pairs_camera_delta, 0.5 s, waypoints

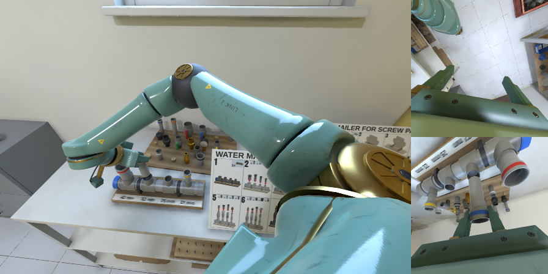R -233 74 576, 22 19 96, -95 -20 26, 36. L -523 336 -222, 0 77 64, -70 46 -55, 110. Base. Head -46 40. Camera 644, 0 -77 -64

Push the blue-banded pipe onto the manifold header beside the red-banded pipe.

R: position x=+1 y=+28 z=+25 rotation rx=+0.1 ry=+0.2 rz=-0.3 grip=-10 | L: position x=+0 y=+0 z=+0 | base forward=+0 left=+0 turn_left=+0.0
